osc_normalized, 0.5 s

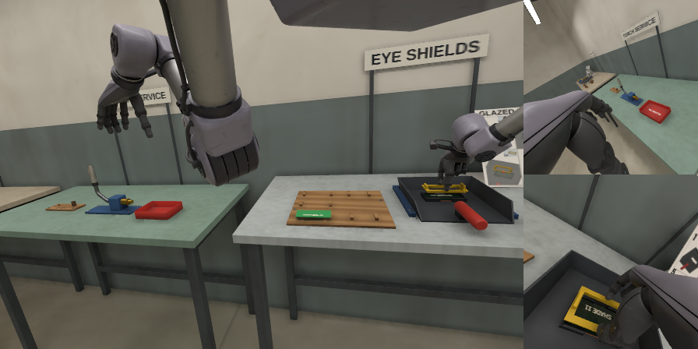R 253 -625 48, 7 3 -100, 59 -81 2, 25, tips 14 19 124, 23 74 125, 5 45 63, -12 43 56, -28 40 51. L 574 244 332, 23 -8 -97, -87 -46 -17, 96, tips 15 12 123, 26 -105 124, 5 -106 125, -16 -106 122, -40 -102 103. Base. Camera -197 295 371, 85 -45 -26, -49 -87 -10

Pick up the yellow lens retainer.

[-0.001, 0.001, -0.021, 0.013, 0.017, 0.016, 0.78, 0.000, 0.000, 0.000, 0.000, 0.000, 0.000, 0.000, 0.000, 0.000, 0.000, 0.000, 0.000, 0.000, 0.000, 0.000, 0.000, 0.000, 0.000, 0.000, 0.000, 0.000, -1.00, 0.000, 0.000, 0.000, 0.000, 0.000, 0.000, 0.000, 0.000, 0.000, 0.000, 0.000, 0.000, 0.000, 0.000, 0.000, 0.000, 0.000, 0.000]
